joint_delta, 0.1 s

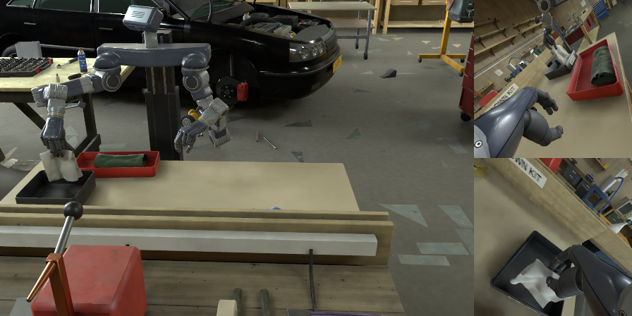R joints 49 86 -73 82 66 -78 32, 596 -265 994, -7 0 -100, 100 -1 -7, 0, tips 15 40 123, 23 55 126, 5 54 126, -10 43 56, -22 42 51. L joints 74 23 -51 121 71 -93 -39, 401 185 927, 21 -27 -94, -58 74 -34, 30, tips 15 -24 125, 24 -69 125, 6 -69 125, -10 -40 66, -21 -39 60. Torso joints 528. Base. Camera 2215 511 1744, -90 -5 -43, -5 100 -1

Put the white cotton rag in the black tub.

R505483481502492519503499t503521491i497487495m500488494r500500500l500500500 L504492497498495500492501t500500500i500500500m500500500r500500500l500500500 T503 B500500500
